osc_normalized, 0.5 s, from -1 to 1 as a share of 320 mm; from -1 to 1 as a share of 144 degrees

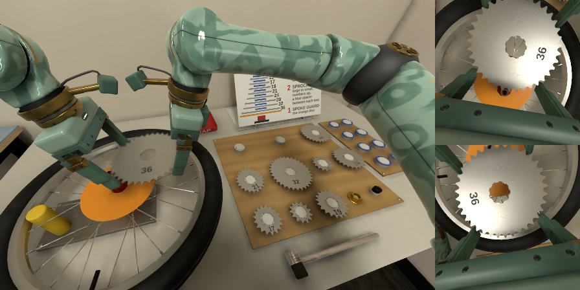R 476 6 188, -1 31 -95, 100 0 -1, 108. L 476 128 188, 1 -28 -96, -100 -1 -1, 108. Base. Head -14 43. Camera 205 -20 442, 71 -18 -68, -25 -97 0

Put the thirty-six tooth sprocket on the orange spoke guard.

[-0.007, 0.144, 0.002, 0.000, 0.000, 0.000, -0.93, -0.004, 0.146, 0.000, 0.000, 0.000, 0.000, -0.93, 0.000, -0.001, 0.000, 0.000, 0.000]
